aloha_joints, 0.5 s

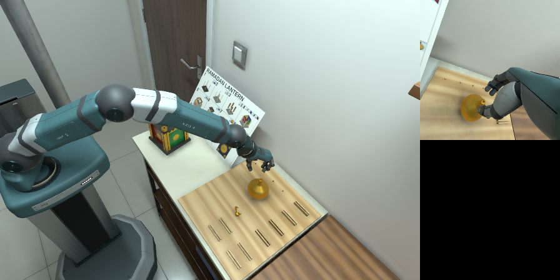R joints -55 57 65 21 2, 469 615 157, -2 1 -100, 60 80 0, 35, tips 15 22 124, 24 72 126, 7 72 125. Torso joints 738. Base. Camera 763 68 943, -49 48 -73, 68 74 3
[-0.962, 0.999, 1.136, 0.365, 0.040, 0.37, 0.015, 0.022, 0.124, 0.024, 0.072, 0.126, 0.007, 0.072, 0.125, 0.738, 0.000, 0.000, 0.000]

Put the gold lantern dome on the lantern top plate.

[-0.941, 1.114, 0.974, 0.409, -0.006, 0.37, 0.015, 0.021, 0.124, 0.024, 0.073, 0.126, 0.007, 0.072, 0.126, 0.738, 0.000, 0.000, 0.000]
